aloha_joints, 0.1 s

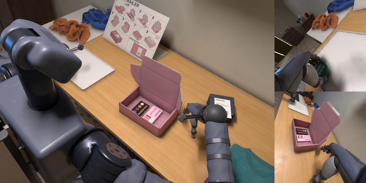R joints 46 60 -41 113 81 -68 -10, 498 -224 944, 2 2 -100, 62 79 3, 96, tips 15 -12 123, 21 105 124, 4 106 125, -13 106 122, -28 104 102. L joints -15 68 1 107 27 -84 94, 401 564 801, 0 1 -100, -28 -96 -1, 56, tips 16 -18 124, 21 -94 127, 4 -84 126, -13 -86 122, -28 -104 102. Torso joints 667. Base. Camera -92 -463 1752, 51 46 -73, 70 -71 4
[-0.257, 1.183, 0.016, 1.868, 0.479, -1.471, 1.636, 0.58, 0.016, -0.018, 0.124, 0.021, -0.094, 0.127, 0.004, -0.084, 0.126, -0.013, -0.086, 0.122, -0.028, -0.104, 0.102, 0.803, 1.050, -0.712, 1.979, 1.416, -1.189, -0.181, 1.00, 0.015, -0.012, 0.123, 0.021, 0.105, 0.124, 0.004, 0.106, 0.125, -0.013, 0.106, 0.122, -0.028, 0.104, 0.102, 0.667, 0.000, 0.000, 0.000]

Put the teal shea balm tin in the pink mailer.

[-0.267, 1.194, 0.037, 1.880, 0.493, -1.481, 1.634, 0.42, 0.015, -0.028, 0.122, 0.021, -0.094, 0.127, 0.005, -0.076, 0.124, -0.013, -0.086, 0.122, -0.028, -0.104, 0.102, 0.803, 1.051, -0.711, 1.979, 1.416, -1.188, -0.181, 1.00, 0.015, -0.012, 0.123, 0.021, 0.105, 0.124, 0.004, 0.106, 0.126, -0.013, 0.107, 0.122, -0.028, 0.103, 0.103, 0.667, 0.000, 0.000, 0.000]
